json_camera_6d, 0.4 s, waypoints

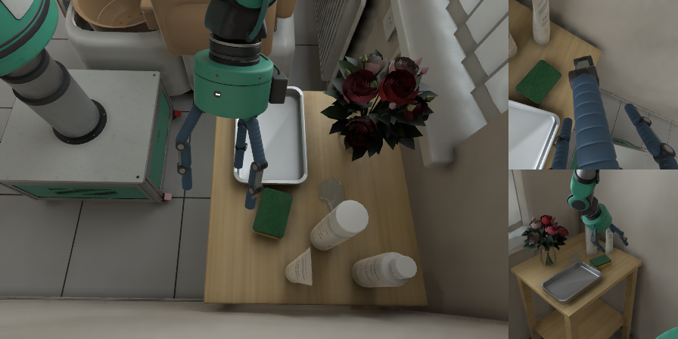R -46 22 502, -11 81 57, -31 52 -80, 105. Camera 655, 2 -37 -93
{"arm": {"position": [-0.046, 0.022, 0.502], "rotation": [0.946, 0.262, -0.191, -0.305, 0.521, -0.797], "gripper": 0.105}}

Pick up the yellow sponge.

{"arm": {"position": [0.023, 0.035, 0.568], "rotation": [0.546, 0.516, -0.660, -0.838, 0.338, -0.428], "gripper": 0.102}}
